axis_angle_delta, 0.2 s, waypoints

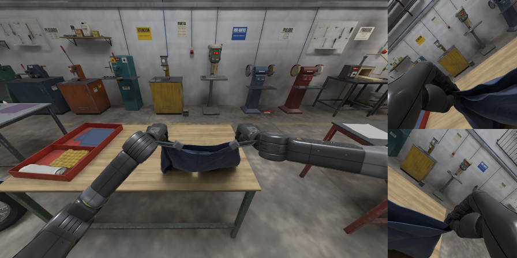R 550 -208 1141, 50 0 -87, 87 5 50, 0, tips 10 50 122, 22 48 125, 2 54 128, -13 47 122, -28 49 109. L 550 125 1142, 50 0 -87, -87 5 -50, 0, tips 16 -39 125, 22 -51 126, 3 -48 125, -12 -47 122, -27 -49 109. Base. Camera 82 -2 1497, 84 -1 -54, -1 -100 0

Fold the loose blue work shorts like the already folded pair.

right position: 0.0 -0.5 5.2; rotation: -0.76 0.50 -0.42 0.1; thumb: 1.0 3.4 -2.2; index: -0.4 -2.2 -1.2; middle: 0.3 -1.9 -1.0; ring: 0.0 0.1 0.0; little: 0.0 0.0 0.0
left position: 0.0 -0.5 5.2; rotation: -0.55 0.60 0.58 0.1; thumb: 0.6 -4.4 -2.6; index: -0.4 2.7 -1.4; middle: 0.2 1.2 -0.7; ring: 0.0 -0.1 0.0; little: 0.0 0.0 0.0
